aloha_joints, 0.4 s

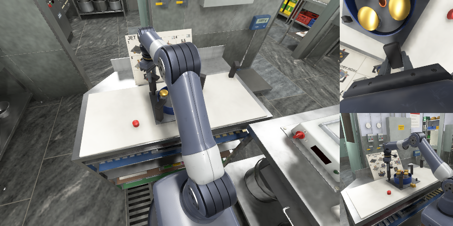R joints -7 51 44 0 84 142, 654 79 148, 0 1 -100, -71 71 0, 30. Torso joints 479. Base. Head -14 52. Camera 15 136 647, 60 -15 -79, -24 -97 0
[-0.129, 0.894, 0.774, 0.007, 1.468, 2.485, 0.27, 0.479, 0.000, 0.000, 0.000, -0.244, 0.909]

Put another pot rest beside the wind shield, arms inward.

[-0.129, 0.896, 0.782, 0.006, 1.458, 2.485, 0.00, 0.479, 0.000, 0.000, 0.000, -0.243, 0.908]
